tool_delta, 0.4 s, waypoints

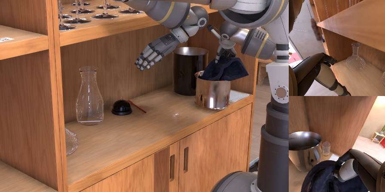R 305 522 1924, -40 88 26, 65 7 76, 3, tips 13 32 103, 19 46 106, 8 48 106, -10 43 100, -23 69 92. L 16 402 1479, -40 85 35, 70 4 71, 81, tips 13 10 103, 18 -89 104, 3 -89 105, -11 -90 102, -24 -88 86. Camera 718, 0 33 94, 100 0 0

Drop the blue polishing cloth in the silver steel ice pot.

R504497515503498502497t507538475i496472485m496486492r500500500l500500500 L500500500
